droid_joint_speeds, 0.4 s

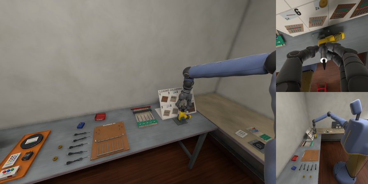R joints 126 55 -146 87 -66 20 -135, 770 -640 950, 0 -1 -100, -32 -95 1, 17, tips 0 -19 176, 15 20 178, -15 21 178. Torso joints 677. Base. Head -16 27. Camera 145 -34 1523, 86 -24 -46, -27 -96 0

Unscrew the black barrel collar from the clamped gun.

[0.01, 0.00, -0.01, 0.01, 0.00, 0.00, -0.75, 0.99, 0.000, 0.000, 0.000, 0.000, 0.000, 0.000, 0.000, 0.000, 0.000, -0.001, 0.000, 0.000, 0.000, 0.00, 0.00]
